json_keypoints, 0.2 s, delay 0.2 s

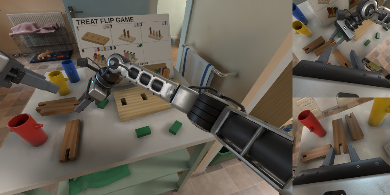R 475 201 46, -13 75 -64, 99 12 -6, 39. L 400 213 195, 45 -36 -82, -64 -77 -1, 58. Base. Camera 123 -7 377, 74 -6 -67, -9 -100 0
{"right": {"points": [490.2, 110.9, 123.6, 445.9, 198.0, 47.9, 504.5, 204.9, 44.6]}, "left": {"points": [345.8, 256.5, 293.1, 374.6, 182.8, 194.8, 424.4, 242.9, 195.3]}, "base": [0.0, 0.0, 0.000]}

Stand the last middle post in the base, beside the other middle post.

{"right": {"points": [490.3, 60.3, 181.0, 456.7, 155.1, 111.3, 500.0, 145.5, 93.7]}, "left": {"points": [345.8, 256.3, 293.1, 374.6, 182.6, 194.8, 424.4, 242.8, 195.4]}, "base": [-0.2, 0.0, 0.000]}
